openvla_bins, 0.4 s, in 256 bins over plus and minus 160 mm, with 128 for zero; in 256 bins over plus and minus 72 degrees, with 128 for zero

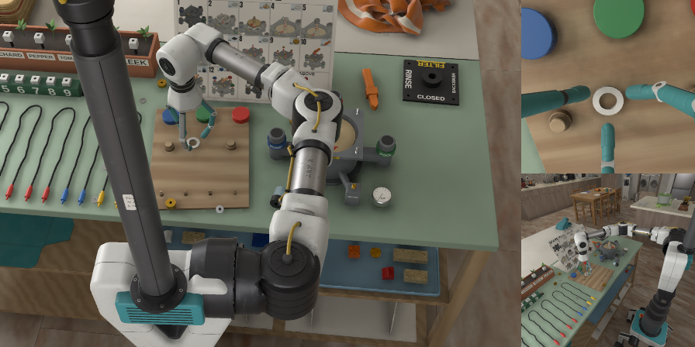R -176 -92 1754, 3 57 82, 76 52 -39, 44, tips 0 -28 199, 25 14 199, -25 14 200. Base. Camera 1411, -2 -57 -82

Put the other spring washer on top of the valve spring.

128 131 133 128 128 128 64 128 128 128 128 128 128 128 128 128 128 128 128
